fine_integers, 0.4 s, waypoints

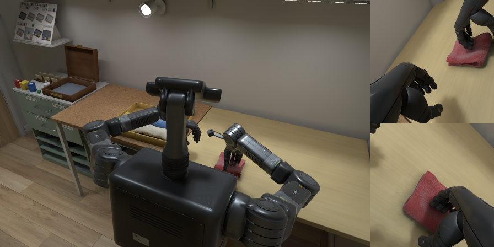R 517 -6 802, -26 3 -97, 97 6 -25, 62, tips 15 8 125, 21 85 125, 4 85 125, -12 86 122, -28 88 109. L 554 190 855, 3 -10 -99, -75 65 -9, 30, tips 15 -25 125, 21 -69 126, 4 -69 126, -12 -70 122, -27 -72 110. Base. Camera -365 -230 1602, 76 38 -54, 44 -90 -1
51689,-627,80183,-20112,-21192,2257,6191,1519,814,12471,2104,8487,12544,419,8523,12546,-1224,8561,12197,-2754,8799,10916,55364,19005,85483,12943,-28440,1627,2968,1458,-2453,12469,2108,-6921,12561,387,-6920,12555,-1230,-6974,12155,-2726,-7237,10952,0,0,0

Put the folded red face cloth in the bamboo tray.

51233,-701,78936,-20013,-21097,2396,6205,1527,845,12470,2100,8506,12544,423,8492,12549,-1220,8581,12197,-2749,8795,10917,55375,18996,85478,12943,-28438,1626,2987,1474,-2462,12490,2108,-6925,12563,385,-6914,12558,-1226,-6967,12157,-2713,-7288,10950,20,0,-1
